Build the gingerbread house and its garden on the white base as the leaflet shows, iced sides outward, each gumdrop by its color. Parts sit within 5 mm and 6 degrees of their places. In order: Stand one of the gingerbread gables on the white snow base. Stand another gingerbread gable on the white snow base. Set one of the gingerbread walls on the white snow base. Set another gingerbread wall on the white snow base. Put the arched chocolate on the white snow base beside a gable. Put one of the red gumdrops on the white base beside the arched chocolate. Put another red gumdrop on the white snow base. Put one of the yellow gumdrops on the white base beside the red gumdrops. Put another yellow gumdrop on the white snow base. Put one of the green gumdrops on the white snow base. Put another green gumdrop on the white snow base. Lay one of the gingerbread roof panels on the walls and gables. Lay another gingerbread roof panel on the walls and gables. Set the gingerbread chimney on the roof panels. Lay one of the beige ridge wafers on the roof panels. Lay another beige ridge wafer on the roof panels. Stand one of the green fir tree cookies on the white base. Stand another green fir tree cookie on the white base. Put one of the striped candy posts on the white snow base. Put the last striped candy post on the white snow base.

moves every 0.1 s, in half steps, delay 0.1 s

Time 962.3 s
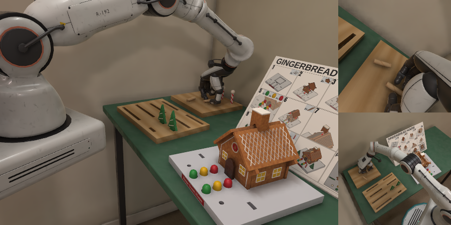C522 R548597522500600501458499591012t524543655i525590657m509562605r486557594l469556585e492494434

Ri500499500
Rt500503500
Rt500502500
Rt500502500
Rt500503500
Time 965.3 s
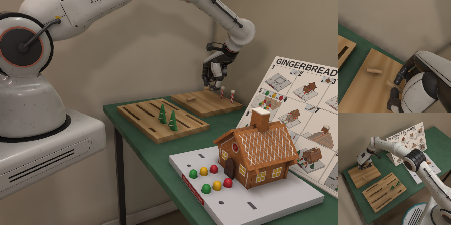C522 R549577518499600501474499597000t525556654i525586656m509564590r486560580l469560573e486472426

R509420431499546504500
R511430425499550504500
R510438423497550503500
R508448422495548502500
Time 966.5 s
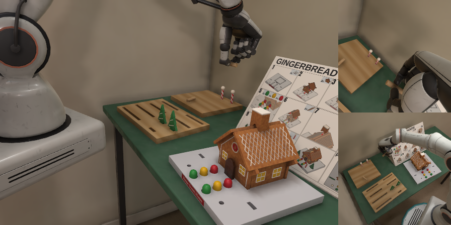C522 R555545468494600502578503563000t525556654i525586656m509564589r486561579l469560572e452436396

R501482428494548500500
R500482425494548500500
R498484425491548501500
R498488425491550501500
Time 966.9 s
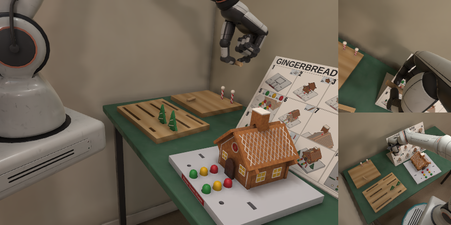C522 R555541452494600502595505530000t525556654i525586656m509564589r486561579l469560572e444433391

R498492425492550499500
R497492422492550499500
R493494421492550499500
R493498421492550499500
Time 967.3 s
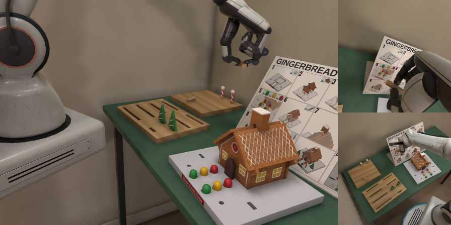C522 R554539435494600502599506492000t525556654i525586656m509564589r486561579l469560572e439432388

R491502420492550499500
R491502420492552499500
R490506419493552497500
R488512419494552498500
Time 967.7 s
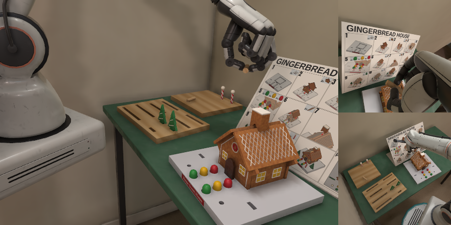C522 R552540418496600502589504455000t525556654i525586656m509564589r486561579l469560572e437432387

R485516420494552500500
R483520419494550500500
R480528422494550498500t501503500i501496498
R477536425496550499500
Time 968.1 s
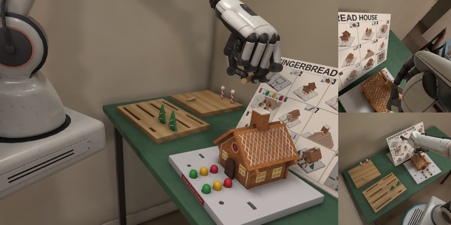C522 R549544401498600502565503424000t525556654i525586656m509564589r486561579l469560572e439432387

R479544437496546499500
R486554456496536500500
R490558475496526500500
R495554490497514501500
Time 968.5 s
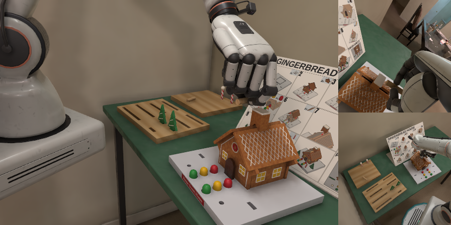C522 R545553389500600502541502409000t525556655i526586656m509564589r486561579l469560572e444433388

R499546497
R500534500
R500520500
R500508500
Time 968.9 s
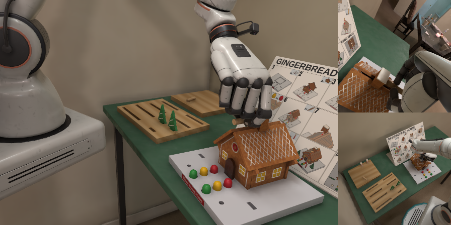C522 R545564388499600501535501406000t525556655i526586656m509564589r486561579l469560572e452435390

hold
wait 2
R498500499
R499504497
R499506497
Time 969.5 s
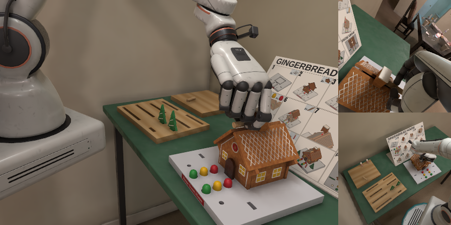C522 R545565388499600501535501407000t525556655i526586656m509564589r486561579l469560572e453436391

R499504497
R498502499
R498502499
hold
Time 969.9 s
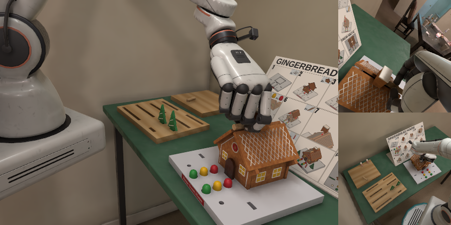C522 R545566387499600501535501406000t525556655i526586656m509564589r486561579l469560572e453436391

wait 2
Rt500501499i500498499
Rt500499500i500501500
hold
Rt500498500i500502500
Rt500497500i500502500
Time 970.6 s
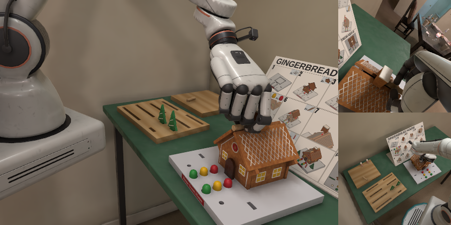C522 R545566387499600501535501406000t525554655i526587656m509564589r486561579l469560572e453436391

Rt500495500i499505500m500500501r500500501l500500501
Rt500490500i499505500m500499507r500500504l500500504
Ri499502501m500499508r500498505l501497507
Rt499494500i500499501m500500508r500497509l502495506
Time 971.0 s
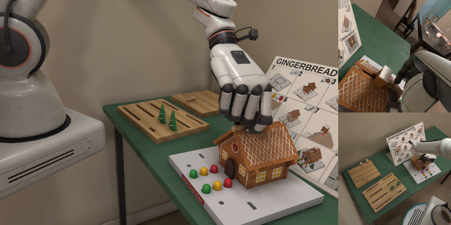C522 R545566387499600501535501406010t525547655i525592656m509563593r486561582l469559575e453436391

Rm500500508r500498506l501497506
R498488499i500499500m500499507r499501505l501499505
R497472501m500500503r500500503
R498452510500488500500m500500502r500500503l500500502
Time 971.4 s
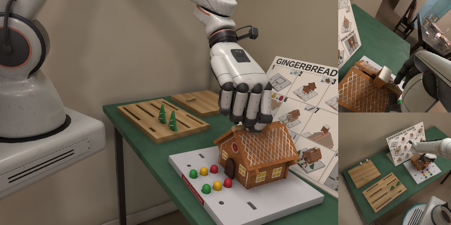C522 R545564387499600501536501407013t524543655i525591657m509562603r486559590l470555583e452436391

R499438525499474502500m500499502r500499502l500500501
R498434546499464502500m500499502r500499502l500500501
R497438565499456502500m500500502
R495446575499450504500m500500501r500499501
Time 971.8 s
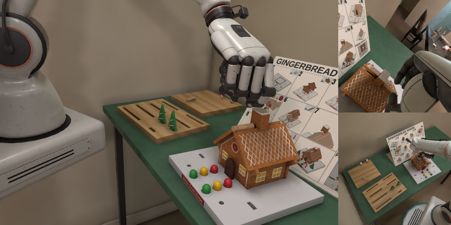C522 R544550397498600499559500419012t524543655i525591657m509562605r486558593l470555584e440432387

R495456577500448504500
R495464577502448505500
R495470577502450505500
R495474577503450503500
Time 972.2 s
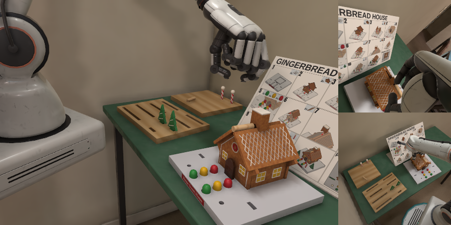C522 R543542412496600497582502443012t524543655i525591657m509562605r486557594l470555585e434431386

R495480577503450503500
R494486573505450504500
R494488573505450504500
R494490573505450504500
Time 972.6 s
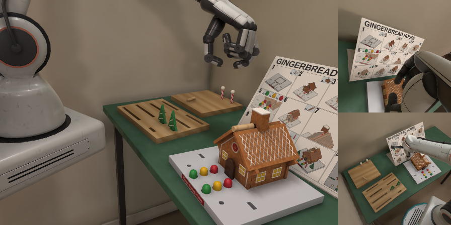C522 R542538430494600495598505483012t524543655i525591657m509562605r486557594l470555585e430431385

R494496573507450505500
R493500570507450503500
R493502570507450503500
R494504568507450503500
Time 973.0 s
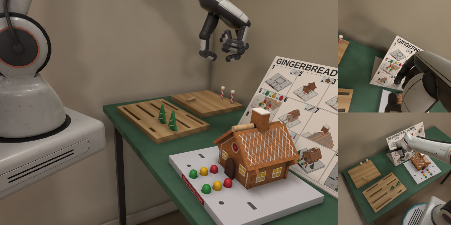C522 R540537445494600495598507517012t524543655i525591657m509562605r486557594l470555585e432431385

R494508568507450505500
R494510568507452503500
R494514568507452503500
R493518566509452503500
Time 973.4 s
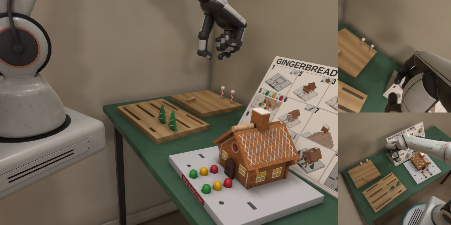C522 R539539462494600494582508557012t524543655i525591657m509562605r486557594l470555585e439432390

R493520566509452503500
R493522566509450503500
R493524566507450503500
R491528565507450503500
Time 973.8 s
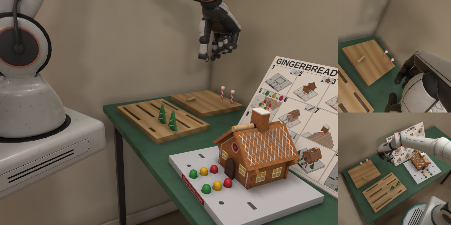C522 R537544476494600495554508584012t524543655i525591657m509562605r486557594l470555585e448435397

R491532565509450503500
R491534563509452503500
R491538563507452503500
R489540564508452501500
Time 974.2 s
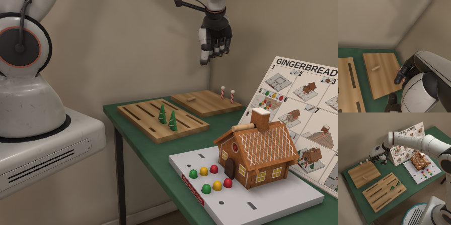C522 R535551491495600496519505598012t524543655i525591657m509562605r486557594l470555585e461442406

R489544564508452501500
R490548562506450500500
R488552562506450502500
R487556563506450502500
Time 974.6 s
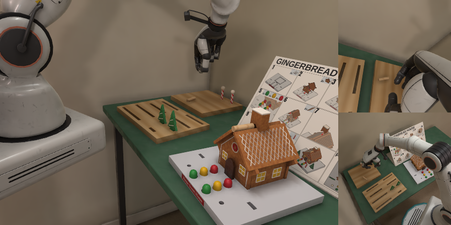C522 R532561505496600497480502598012t524543655i525591657m509562605r486557594l470555585e472453417

R490560562506452500500
R488564560504452500500
R488566555504454500500
R488564549504460500500
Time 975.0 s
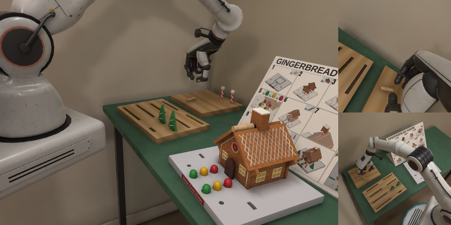C522 R530575519498600499446500584012t524543655i525591657m509562605r486557594l470555585e482472431

R491560541503466499500
R493552531503472499500
R494546521503476499500
R496534511503484499500
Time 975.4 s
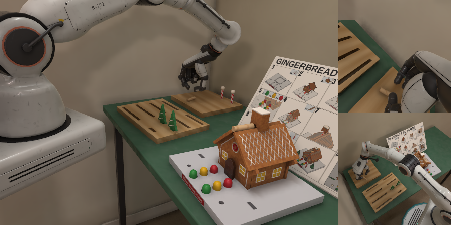C522 R528587526499600500428499569012t524543655i525591657m509562605r486557594l470555585e486490439

R499524504503492499500
R500512500
hold
hold
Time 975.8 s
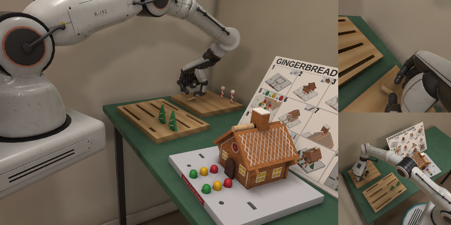C522 R528591527499600500425499566012t524543655i525591657m509562605r486557594l470555585e487494440

R499508497
R500520496501502498500
R500524496
R501518498501502498500
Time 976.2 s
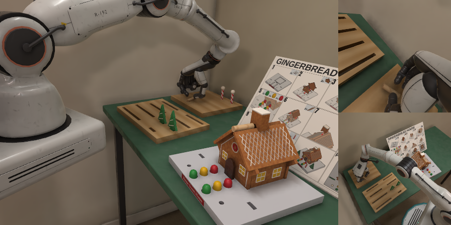C522 R528595527500600501426500567012t524543655i525591657m509562605r486557594l470555585e487495440

R501512498
R499506497
R499502497
hold
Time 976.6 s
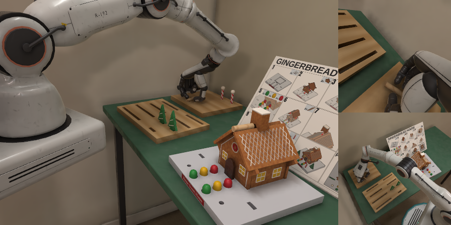C522 R529597527500600501426500567012t524543655i525591657m509562605r486557594l470555585e487495440

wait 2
R498500499499502502500
R498504499
R499504497
R499498497
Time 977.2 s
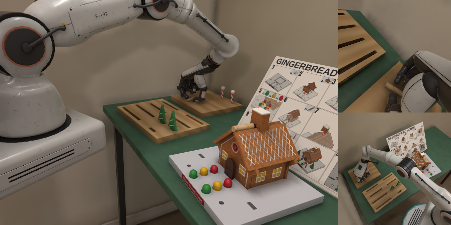C522 R528597527499600500427499568012t524543655i525591656m509562605r486557594l470555585e487496441

hold
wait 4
Rt500503499i500497500
Rt500505499i500495500
Ri501495500
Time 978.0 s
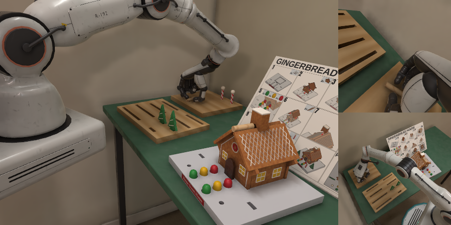C522 R528597527499600500427499568009t524545654i525589657m509562605r486557594l470555585e487496440

R501498498t500503500i501495500
Ri501495500
Rt500502500i500495500
Rt500503500i500495500
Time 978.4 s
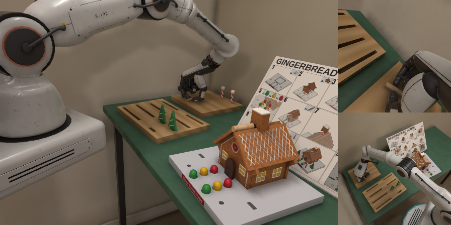C522 R528597527499600500427499568003t524548654i526583657m509562605r486557594l470555585e487496440

Rt500503500i500495500
Rt500499500i500499500
Rt500501499i500498499m500500499r500500499l501500499
Rt501504497i501496497m500500495r500500496l501501496
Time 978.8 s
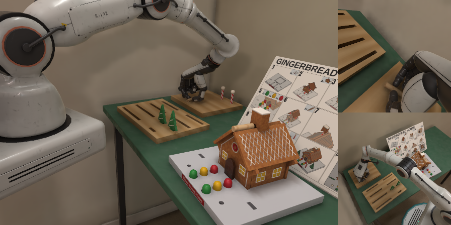C522 R528597527500600500427499568001t524549655i526581657m509562605r486557594l470555584e487496440

hold
Rt501506498i501495498m500500495r500500496l501501496
Rm500500495r500500496l501501496
Rr500500496
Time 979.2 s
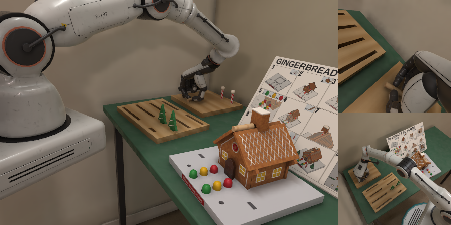C522 R529597527500600500427499568000t525550654i526580656m509562599r486557588l470557579e487496440

Rm500500496r500501496l500501497
Rm500500496r500501496l500501497
R499494497
R499482497m500500496r499501496l500501497
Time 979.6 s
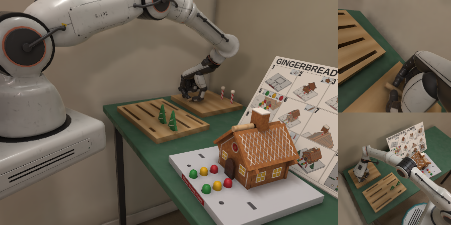C522 R528597527500600500427499568000t525550654i526580657m509562593r486558583l470558575e487496440

R500466494
R505454476m500501497r499501497l500501498
R512446457m500502498r500502498
R519440437
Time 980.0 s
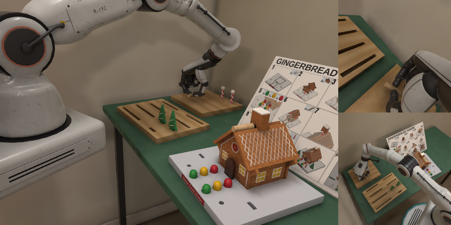C522 R530588522500600501427500568000t525550654i526580657m509563590r486559580l469559573e487487437

R523444421499502502500
R526448414497504503500
R527454410497506503500
R526458407495506502500
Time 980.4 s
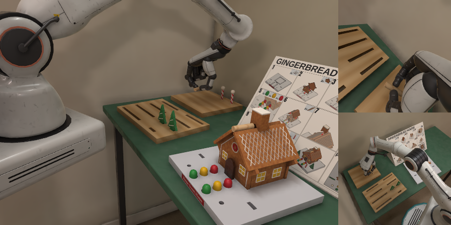C522 R536577505500600501429499570000t525550654i526580657m509564589r486560580l469559573e487474427

R526460407494508504500
R527462405494510504500
R529466406494508504500
R527466405494508504500
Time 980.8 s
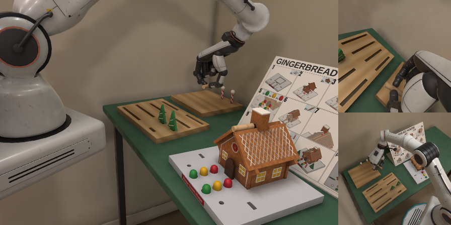C522 R542569485498600499433499575000t525550654i526580657m509564589r486560580l469559573e487465416

R527466404494510504500
R527468404495512502500
R527470405495510502500
R527470405495510502500
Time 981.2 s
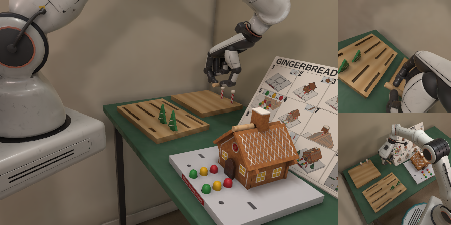C522 R548562464496600497439500580000t525550654i526580657m509564589r486560580l469559573e486460406

R528472402496512500500
R526472401497512501500
R526474403498512499500
R526476403498510499500
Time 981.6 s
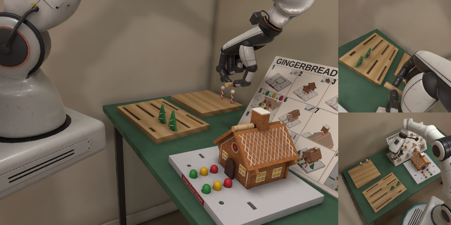C522 R554556443496600497447500585000t525550654i526580657m509564589r486560580l469559573e485455396

R526476403498510499500
R526478403499512497500
R526480401499512497500
R525482398501512498500
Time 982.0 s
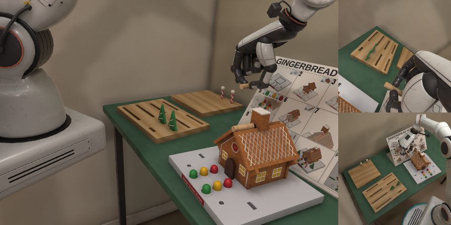C522 R561551422498600498455501589000t525550654i526580657m509564589r486560580l469559573e485454387

R524488400501510498500
R524496407501510496500
R521508416501510496500
R514526439501506498500
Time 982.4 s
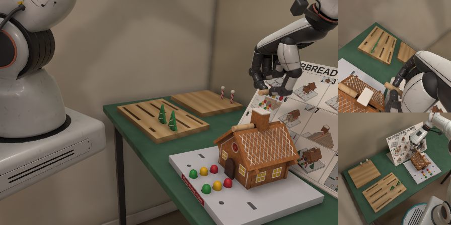C522 R567551402500600501462499593000t525550654i526580657m509564589r486560580l469559573e486455378

R508544462501504498500
R501550485498502499500
R497544497
R497532501
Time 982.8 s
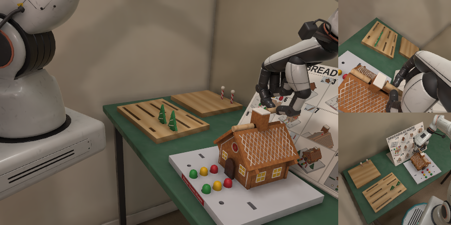C522 R568561396500600501464499593000t525550654i526580657m509564589r486560580l469559573e489458375

R497520501
R497510501
hold
hold
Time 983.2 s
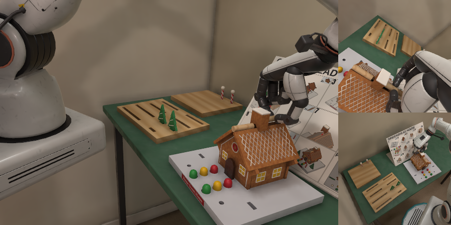C522 R568564397500600500464500593000t525550654i526580657m509564589r486560580l469559573e490459375

hold
hold
hold
R497498501
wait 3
R497500501
R497502501
R497504501
R498504499
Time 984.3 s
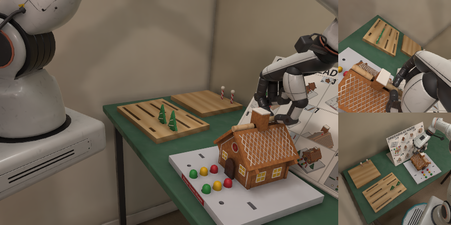C522 R568565397500600500464500593000t525550654i526580657m509564589r486560580l469559573e490459375

R498502499
R497502501
hold
hold
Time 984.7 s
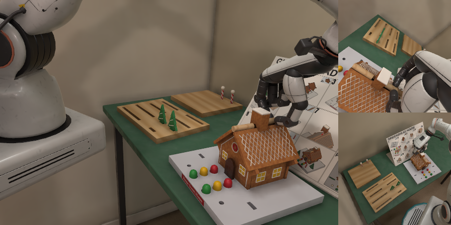C522 R568566397500600500464500593000t525550654i526580657m509564589r486560580l469559573e491460375

hold
Rt500503499i500496498
Rt500501500i500499500
Rt500499500i500501500
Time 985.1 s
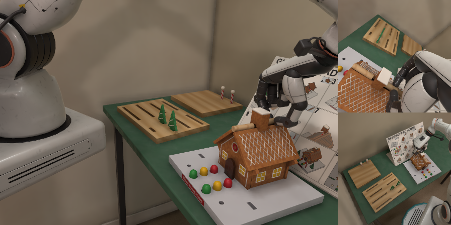C522 R568566397500600500464500593000t525550654i526580657m509564589r486560580l469559573e491460375

R498498499t500499500i500502500
Rt500498499i500502499
Rt500497500i500502500
Rt500494500i499507500m500499503r500499502l500499502
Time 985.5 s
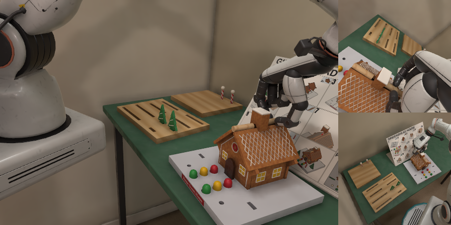C522 R568566397500600500464500593004t524548654i526582656m509564589r486560580l469559573e491460375

Ri499508500m500499508r500499505
Rm500499508r500499505l501497507
Rm499500509r500498509l501498504
Rm499500508
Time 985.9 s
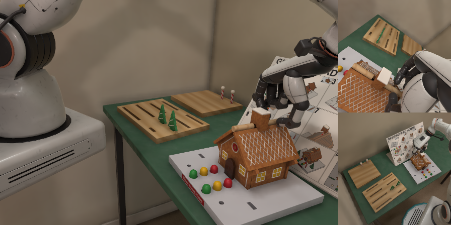C522 R568566397500600500464500593012t524543654i525590656m509562597r486559585l469557577e491460375

Rm500499507r500499506l501498504
R496494500m500500503
R496482500m500500502r500500503
R498468499l500500502
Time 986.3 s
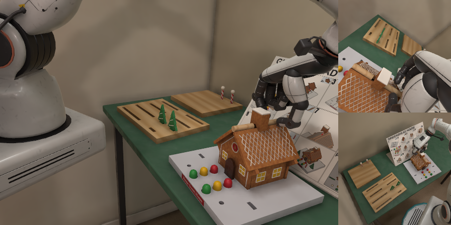C522 R568564397500600501464500593013t524542654i525591657m509562604r486557593l470554582e490459375

R498452499l500501502
R497446501500502500500
R497448501500506500500l500501501
R497456501499510502500
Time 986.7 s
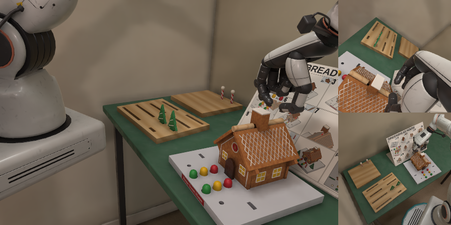C522 R568554397501600501466500594013t524542654i525591657m509562605r486557594l470555584e486455376

R497468503499510502500
R497476503502508501500
hold
hold
